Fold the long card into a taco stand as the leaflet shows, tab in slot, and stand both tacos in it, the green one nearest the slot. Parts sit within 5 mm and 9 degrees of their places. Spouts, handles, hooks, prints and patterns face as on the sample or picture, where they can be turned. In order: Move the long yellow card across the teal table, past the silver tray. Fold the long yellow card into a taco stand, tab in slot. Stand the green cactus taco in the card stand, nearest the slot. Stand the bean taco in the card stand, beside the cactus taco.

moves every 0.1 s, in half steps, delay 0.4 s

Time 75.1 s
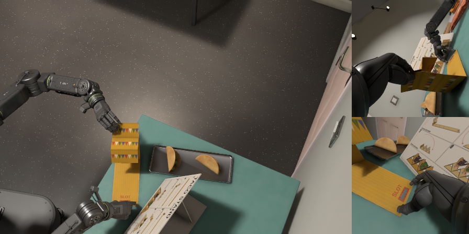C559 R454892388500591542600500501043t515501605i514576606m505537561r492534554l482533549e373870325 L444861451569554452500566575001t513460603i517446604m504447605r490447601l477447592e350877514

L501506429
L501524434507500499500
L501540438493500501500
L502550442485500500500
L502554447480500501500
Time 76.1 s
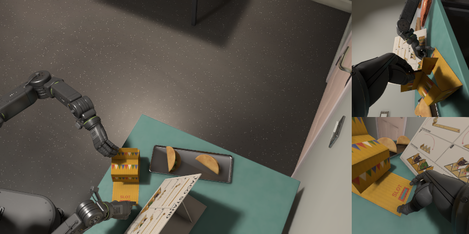C559 R454892388500591542600500501043t515501605i514576606m505537561r492534554l482533549e373870325 L444867429570568476499534594001t513460603i517446604m504447605r490446601l477447592e364870507

hold
hold
L501502498
L501502498
hold
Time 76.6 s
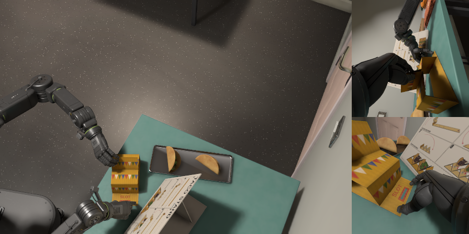C559 R454892388500591542600500501043t515501605i514576606m505537561r492534554l482533549e373870325 L444873423570565471499542591001t513460603i517446604m504447605r490447601l477447592e364875506

L501502498497500501500
L501504496496500500500
L501506492491500501500t501488495i500507498m500508496
L501508487489500500500
L502510484487500501500
L501508481489500500500
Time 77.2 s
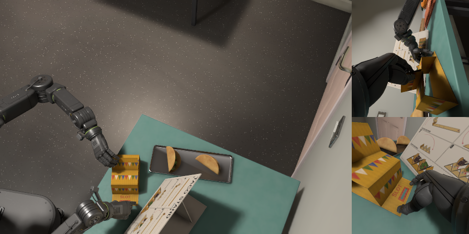C559 R454892388500591542600500501043t515501605i514576606m505537561r492534554l482533549e373870325 L444874423570565470499542591001t513460603i517446604m504447605r490447601l477447592e364875506

L502506479
L501504477
L501502477502500501500
L501502477504500500500
L500504478509500499500
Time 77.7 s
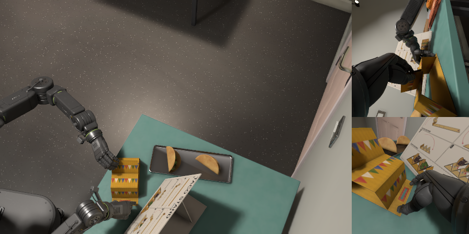C559 R454892388500591542600500501043t515501605i514576606m505537561r492534554l482533549e373870325 L444875420569563465499549587001t513460603i517446604m503447604r490447601l477447592e364877505

L501508481515500500500
L502510484520500499500
L501510487521500502500
L502508490517500500500
L502504494511500500500
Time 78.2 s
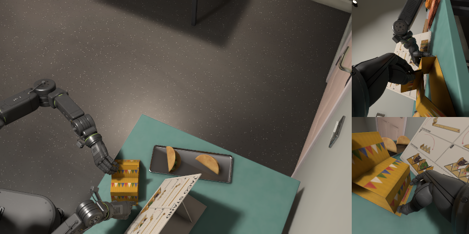C559 R454892388500591542600500501043t515501605i514576606m505537561r492534554l482533549e373870325 L444875416570564467500547588001t513460603i517447604m503447604r490447601l477447592e366878503

L501504496506500500500
L501504496
hold
hold
hold
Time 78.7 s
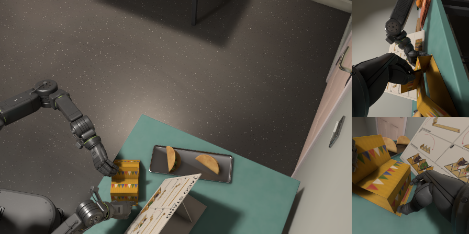C559 R454892388500591542600500501043t514501605i514576606m505537561r492534554l482533549e373870325 L444876415570567474500537593001t513461603i517447604m503448604r490448601l477447592e369877501

L501508496506500500500
L501512496511500500500
L502518494519500501500
L502524494525500502500
L501526496532500502500t502486494i500508497r500500501l500501500
L501528496534500501500
L501528496534500501500
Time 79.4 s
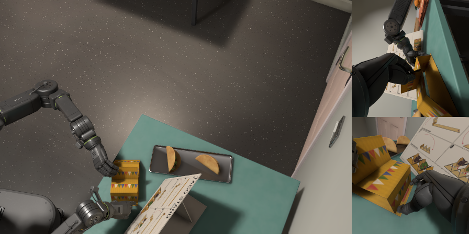C559 R454892388500591542600500501043t515501605i514576606m505537561r492534554l482533549e373870325 L444877414570568476500534594001t513461603i517447604m503448604r490448601l477447592e369876500

L500526496532500500500
L499522497528500500500r500502500
L499518497522500500500
L501512498
L501506498506500500500
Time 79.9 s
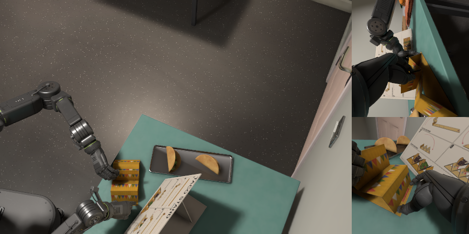C559 R454892388500591542600500501043t515501605i514576606m505537561r492534554l482533549e373870325 L444881414570571490499514599001t513460603i517447604m503448604r490448602l477447592e373875497

hold
hold
hold
L501506498t501493497i500504499m500504499
L501508496t499500500i500501500m500501500r500499500
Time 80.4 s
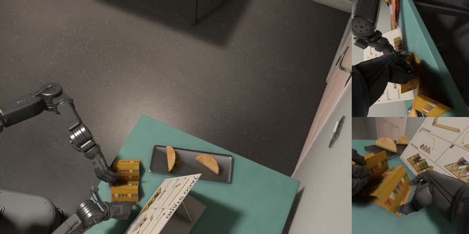C559 R454892388500591542600500501043t515501605i515576606m505537561r492534554l482533549e373870325 L444884414570572500499500600001t513460603i517447604m503448604r490449602l477448592e375874495

L501512492500500506500t500501500i500499500m500499500l500499500
L504514491500500515500t500501500i500498500m500498500r500498500l500498500
L504514491501500520500t501501500i500497500m500497500r500497500l500497500
L504514491499500519500t501501499i500497500m500497500r500497500l500496500
L501512492500500515500t501501499
L502510494500500511500i500501500m500501500r500501500
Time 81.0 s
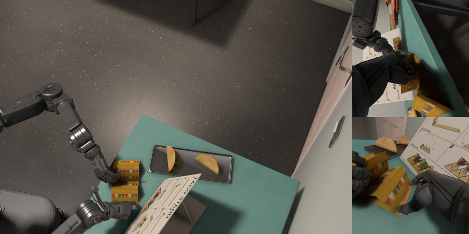C559 R454892388500591542600500501043t515501605i515576606m505537561r492534554l482533549e373870325 L444885414569572501499500600003t512462604i517446604m503447604r490448602l477447592e375874494

Lt502499499i500499501m500503500r500501500
L501504496t502498499m500503500
Lt502497499i501496501
hold
Lt502496499i501495501m500501500
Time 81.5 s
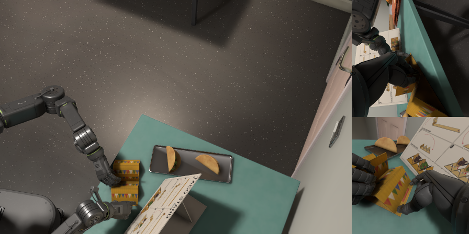C559 R454892388500591542600500501043t515501605i515576606m505537561r492534554l482533549e373870325 L444888413560580501499500600010t512467604i517446603m503444604r490445602l477443592e378874491

hold
Lt501505499i501488501m500496500r500495500l500496500
L500502496497500501500t501516500i501481502m500491501r500491500l500492500
L500502494496500500500t500518500i501477501m500491501
L501502492493500501500t499512501i501477501
L500502496t499510501i501480499
L500504500t499509501i502483499
